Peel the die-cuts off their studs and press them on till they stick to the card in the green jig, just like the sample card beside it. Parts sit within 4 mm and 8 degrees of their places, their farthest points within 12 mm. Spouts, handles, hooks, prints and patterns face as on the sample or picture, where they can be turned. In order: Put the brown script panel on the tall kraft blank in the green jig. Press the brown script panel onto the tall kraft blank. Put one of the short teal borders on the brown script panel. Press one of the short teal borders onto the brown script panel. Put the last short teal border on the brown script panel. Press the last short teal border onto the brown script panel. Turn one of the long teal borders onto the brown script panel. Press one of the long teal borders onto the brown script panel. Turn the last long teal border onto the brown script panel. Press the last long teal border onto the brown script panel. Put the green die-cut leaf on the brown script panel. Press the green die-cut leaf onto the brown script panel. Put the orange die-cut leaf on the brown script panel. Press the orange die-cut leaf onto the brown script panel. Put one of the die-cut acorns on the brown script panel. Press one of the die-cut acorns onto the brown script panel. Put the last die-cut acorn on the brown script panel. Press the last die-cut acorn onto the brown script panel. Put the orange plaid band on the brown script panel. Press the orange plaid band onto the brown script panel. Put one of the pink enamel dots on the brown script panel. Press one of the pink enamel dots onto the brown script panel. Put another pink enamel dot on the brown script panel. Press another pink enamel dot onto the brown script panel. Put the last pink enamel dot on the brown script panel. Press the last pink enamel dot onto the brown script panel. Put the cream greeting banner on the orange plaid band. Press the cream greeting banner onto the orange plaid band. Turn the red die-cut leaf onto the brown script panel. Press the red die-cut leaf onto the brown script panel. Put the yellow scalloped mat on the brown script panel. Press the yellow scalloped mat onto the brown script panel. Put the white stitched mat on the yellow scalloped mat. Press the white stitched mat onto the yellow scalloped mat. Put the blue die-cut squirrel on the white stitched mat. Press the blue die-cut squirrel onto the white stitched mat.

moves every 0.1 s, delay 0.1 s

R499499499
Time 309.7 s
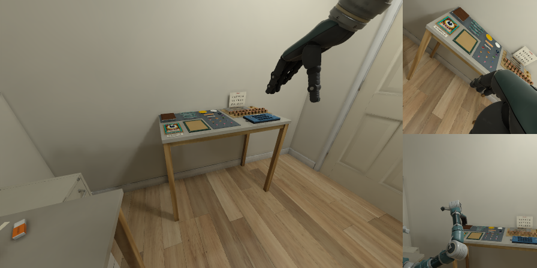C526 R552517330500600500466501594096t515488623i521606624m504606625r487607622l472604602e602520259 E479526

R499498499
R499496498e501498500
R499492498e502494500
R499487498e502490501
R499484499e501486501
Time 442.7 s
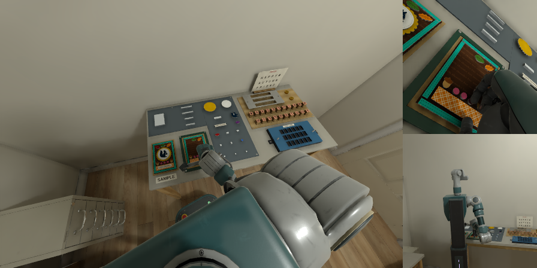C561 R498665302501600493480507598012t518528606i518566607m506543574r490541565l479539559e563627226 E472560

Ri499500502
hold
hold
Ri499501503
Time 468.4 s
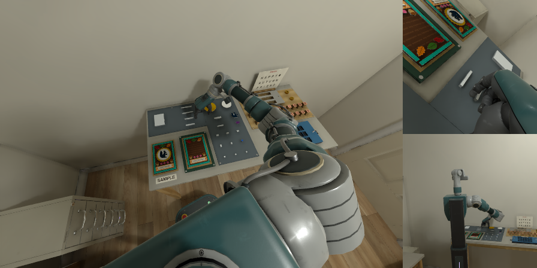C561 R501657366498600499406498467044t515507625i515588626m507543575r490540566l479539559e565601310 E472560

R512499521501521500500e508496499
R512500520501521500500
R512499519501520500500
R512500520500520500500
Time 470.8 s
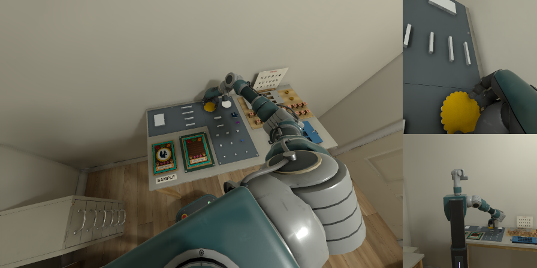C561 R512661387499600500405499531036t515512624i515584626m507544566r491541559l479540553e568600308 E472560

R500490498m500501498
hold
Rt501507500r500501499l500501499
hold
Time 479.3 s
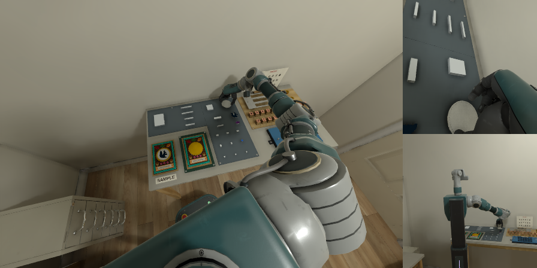C561 R538658391498600500405498531033t515514625i515580625m506543574r490540566l478539560e576594308 E472560

R500504500
R500503499
R500502499500500500500
hold
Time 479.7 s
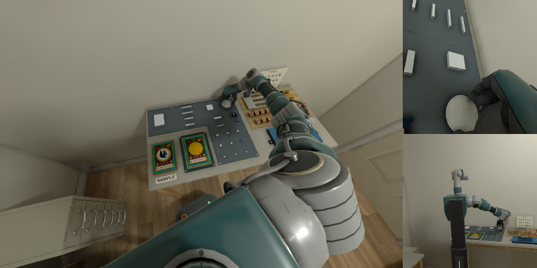C561 R539661393499600500405499531033t515514625i515580625m506543574r490540566l478539560e573594309 E472560

hold
R499501498i500499500
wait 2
Ri500495500
hold
R500501498i500495500
Ri500495500
Ri500495500
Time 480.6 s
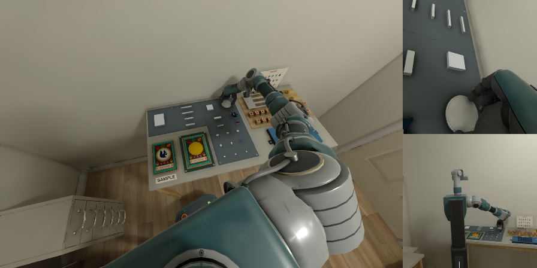C561 R539661393498600500405498531033t515513625i515578625m506543574r490540566l478539560e573594310 E472560

Ri500495500
Rt500504500i501496500
Rt500508499i501492499m501500498r500500498l500501498
R500500498i501493499m501500497r500500497l501500497
R500499497t500509499i501490499m500500497l501501497
R500495497t501508499i501490498m500500497r500500497l501501497
R501492497t501507499i501489498m500500497r500500497
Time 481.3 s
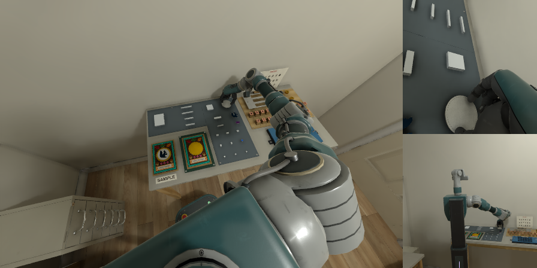C561 R539660393498600500405498531026t515518624i515576626m507543571r490540564l479539557e573594310 E472560

R500490498m500500497l500500498
Rm500500497r500500497l500500498
Rm500500497l500500498
hold
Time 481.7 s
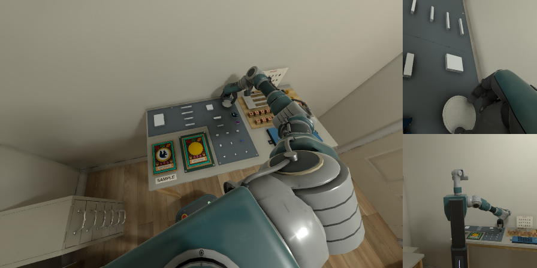C561 R539658393499600500405499531026t515517624i515574625m506543568r490540560l479540554e574593309 E472560

R500499498m500500497r500501498l500501498
hold
hold
R499498498m500501499r500501499l500501499
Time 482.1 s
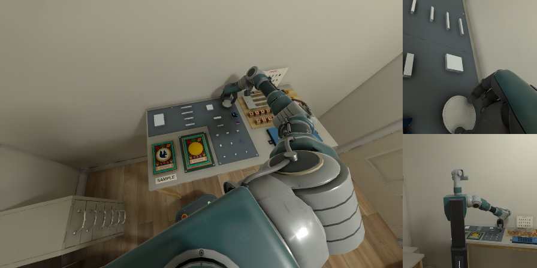C561 R539658392499600500405499531026t515517624i515574625m506543564r490541558l478541552e574593309 E472560

hold
hold
Rm500501499r499501499
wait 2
R493496488
R486494476
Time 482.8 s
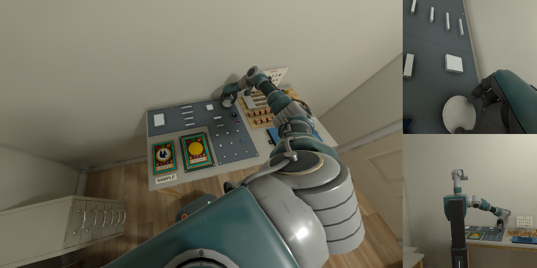C561 R539658392499600500405499531027t515517624i515574625m506545562r490542556l478542551e574593309 E472560

R478494463
R474496457
R470498453
R470499453
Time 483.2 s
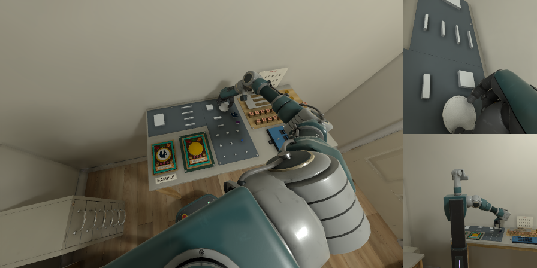C561 R531656380499600500405499531027t515517624i515574625m506545562r490542556l478542551e584593301 E472560

R470500453
R470500453e515491489
R470500453
R471499454
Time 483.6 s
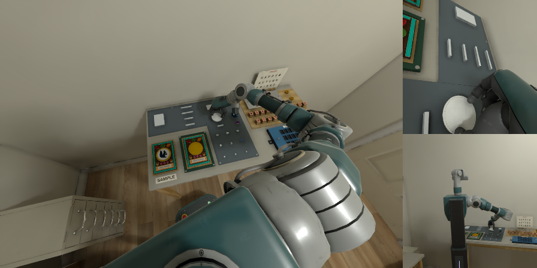C561 R519656362499600500405499531027t515517624i515574625m506545562r490542556l478542551e592590294 E472560

R470500453
R470499453
R470500453
R470499454
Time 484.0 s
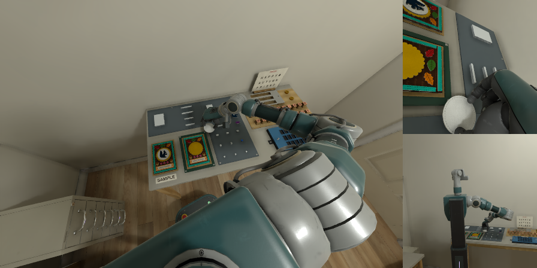C561 R507656344499600500405499531027t515517624i515574625m506545562r490542556l478542551e595589291 E472560

R471501454
R472501456
R476502462
R481504470
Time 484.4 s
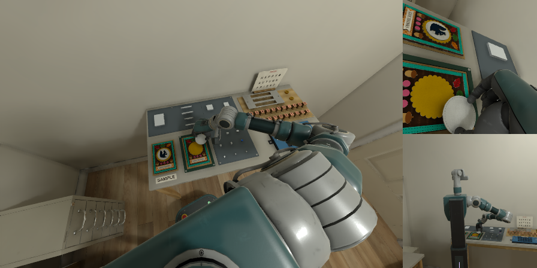C561 R495657326499600500405499531027t515517624i515574625m506545562r490542556l478542551e593595288 E472560

R488507480
R493509488
R497508495
R499506498
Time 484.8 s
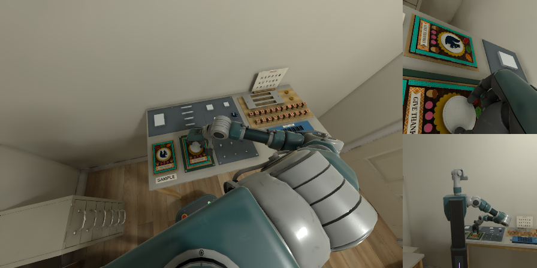C561 R490659318499600500405499531027t515517624i515574625m506545562r490542556l478542551e590601285 E472560

R500504499
R500503499
hold
hold
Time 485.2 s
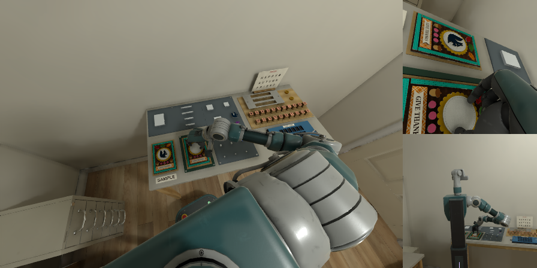C561 R490661318499600500405499531027t515517624i515574625m506545562r490542556l478542551e590602285 E472560

hold
R500499499t500507499i501493499m500500501r500501500
R500498499501500500500t500503500i500498500m500499505r500499502l500500502
R499497499t500499500i500504500m500499506r500498507l501497505
R499497498t500497500i500505500m500498508r500498508l501497507
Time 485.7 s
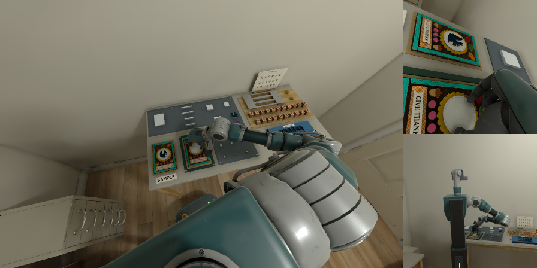C561 R490661318499600499405499531027t515517624i515574625m506545563r490542556l478542551e590602285 E472560

R499496498i500506500m500499507
R501496498500500499500i500503500m500500506r500500504l500500504
R509495495499500496500m500501503l500500502
R517496491498500493500
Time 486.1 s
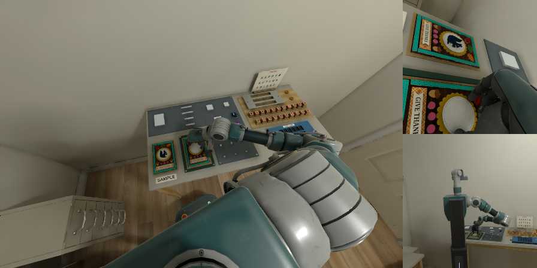C561 R490660317499600500405499531031t515515624i515579625m506543572r490540564l479539558e590602285 E472560

R519498490497500492500
R515501492498500494500
R507505496499500496500
R502509497
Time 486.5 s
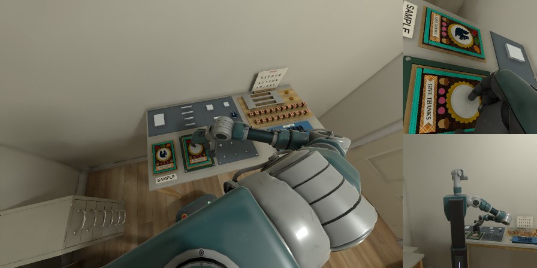C561 R497659314508600497405509531032t515514624i515579625m506544574r490540566l478539560e593598286 E472560

hold
R501506498
hold
hold
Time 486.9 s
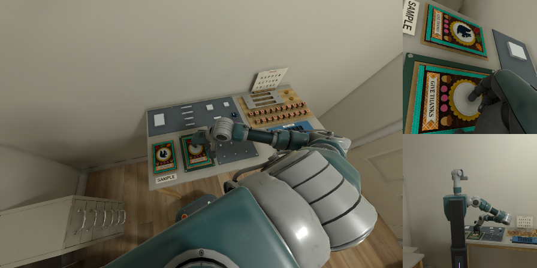C561 R497660314509600497405509531031t515514624i515578625m506544574r490540566l478539560e593598285 E472560

R503498500500500500500i501503501
R505492502500500501500
R508491507501500504500
R511493510502500507500i500499500
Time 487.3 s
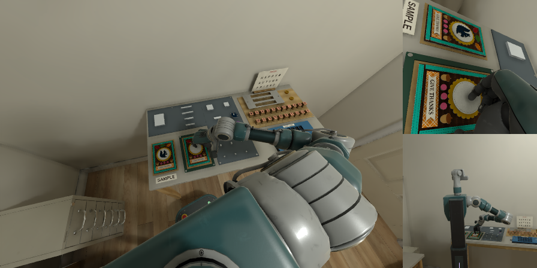C561 R498659315507600497405508531033t515514624i515580626m506544574r490540566l478539560e595596285 E472560

R512497510502500507500
R510499508502500506500
R505500505501500504500
R501500502501500502500
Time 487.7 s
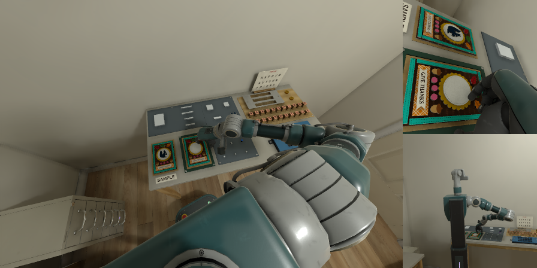C561 R502657318500600499405500531033t515514624i515580626m506544574r490540566l478539560e600588285 E472560

hold
hold
R500499498
Ri499501500
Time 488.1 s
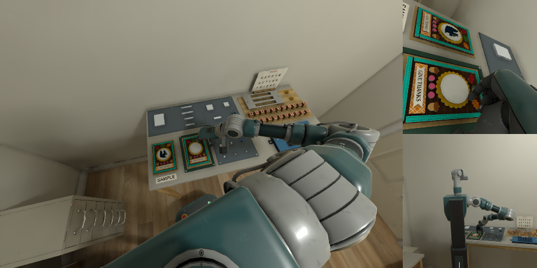C561 R502657320497600500405497531033t515514624i515580626m506544574r490540566l478539560e600587285 E472560

Rt500494501i499508501
Rt500484501i500517500
Rt500478500i500522499
Rt500480498i501518497
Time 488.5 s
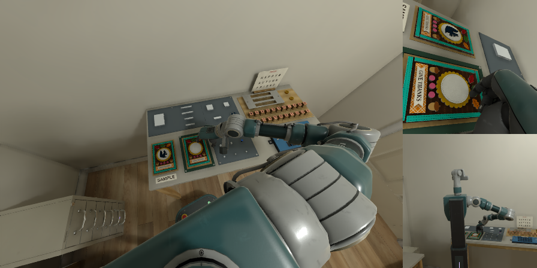C561 R503657319497600500405497531049t515504625i515592626m506544574r490540566l478539560e600586285 E472560

hold
hold
Ri500501500
hold
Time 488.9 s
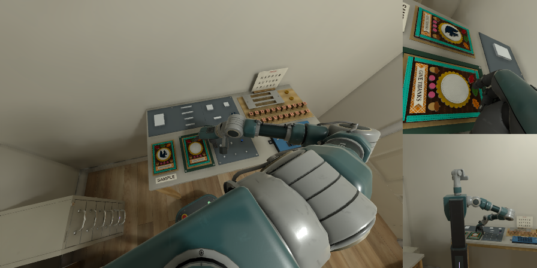C561 R503657319497600500405497531072t515488623i515606623m506544574r490540566l478539560e600586285 E472560

hold
hold
R505499505500497500500t500505502i499495502
R511498512500494500500t500511502i499489502
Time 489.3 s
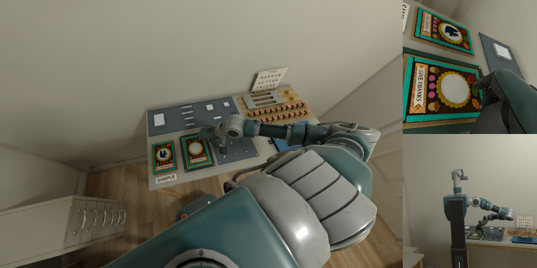C561 R503657319497600500405497531072t515488623i515606624m506544574r490540566l478539560e600586285 E472560

R520498522500491500500t500511501i500489501
R525499527500489499500t500511500i500488498
R529499532500488499500i500489492e502485507
R530499533500487500500i500487485e500495503
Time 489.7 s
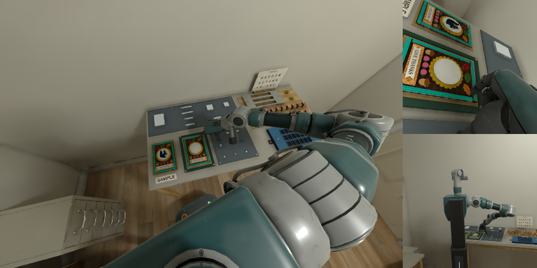C561 R511657329498600500402498518050t515502627i515590624m506544574r490540566l478539560e601578289 E472560

R530499533500486501500t500501497i501490485
R529499533500486501500t500505493i500497492
R529499533500486500500t501511485i501498496
R530499533501486500500t501511484
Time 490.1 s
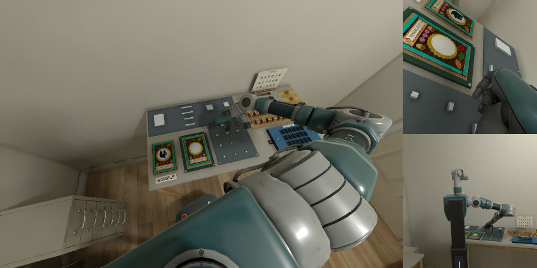C561 R522657341497600499400497502041t515505623i516578609m506544574r490540566l478539560e600579290 E472560

R530499533501486500500t501507496i501497498m500500499
R530499533500486499500t499495504i500500499m499500500
R530500533500486499500t500501497i500501500m499500500
R529501532500486499500t499501497i500499500m500500499r500500499
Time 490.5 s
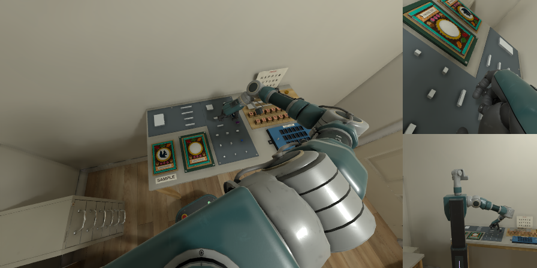C561 R536657356497600499402497481032t516513614i516577607m506544574r490540566l478539560e595585294 E472560

R527505528500487499500t499500496i500500501m501500500r501500500
R523509524500489499500t499498500i500499500r501500500
R516514515500493499500t500502499i500498499m500500499r500500499l501500499
R509516508501496499500t500500499i500501500m500500501r499500500l501500500
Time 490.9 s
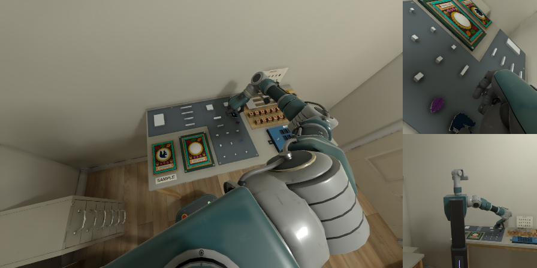C561 R546660368497600498407496465031t515514610i516576607m506544574r491540566l479539560e584590303 E472560

R504515502t500502500i500498500m500500499r499500499l500500499
R501511500t501501498i500502501m500500501r500500501l500500501
R499505499500500500500
hold
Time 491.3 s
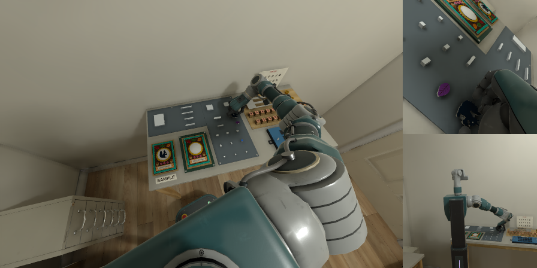C561 R548665369497600499407497463029t516516608i516576608m506544574r490540566l479539559e579593306 E472560

R500499498t500500499
R500499498
hold
Rt500505500i500495500
hold
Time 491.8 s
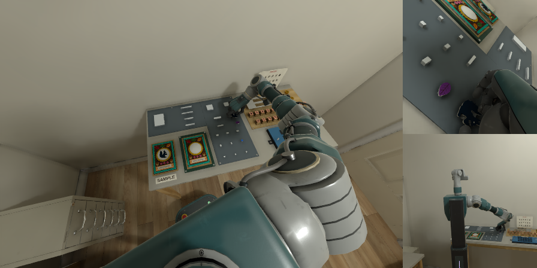C561 R548665369497600499407497463029t516517607i516577608m506544574r490540566l479539560e578593306 E472560

Ri500495500
Rt501503500i501495500
Rt500497500i501495500
Ri501495500
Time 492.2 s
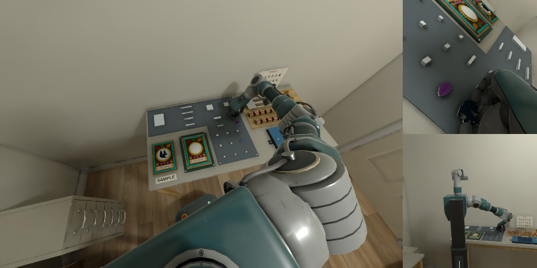C561 R548665369497600499407497463022t516521607i517571608m506544574r490540566l479539560e578593306 E472560

Rt500499499i500499499l500500499
Rt500502499i500498498m500500497r500500497l500500498
Rt500503499l501500497
Rt500503499i500497499m500500497r500500497
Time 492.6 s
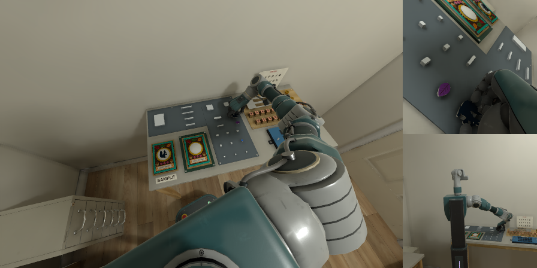C561 R548665369497600499407497463022t516520606i517569607m506544574r490540566l479539559e578593306 E472560

Rt500502500m500500497r500500497l501500497
Rm500500497
R499498498m500500497r500501498l500501498
R499497498
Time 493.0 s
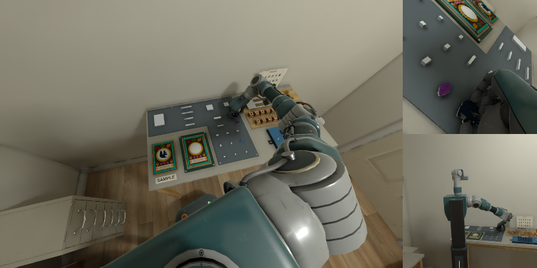C561 R548665369497600499407497463021t516521607i517570608m506544569r490540562l479539556e578593306 E472560

R499494498
R500490498
R500490498
hold
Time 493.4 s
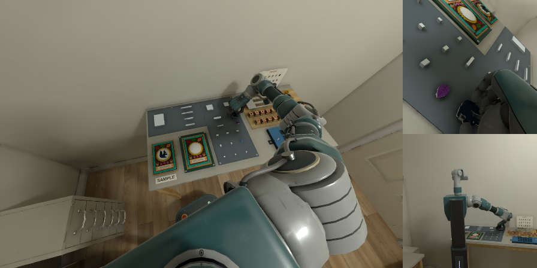C561 R548664369497600499407497463021t516521607i517570608m506544568r490541561l479540555e579592306 E472560

hold
hold
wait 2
R499499499
hold
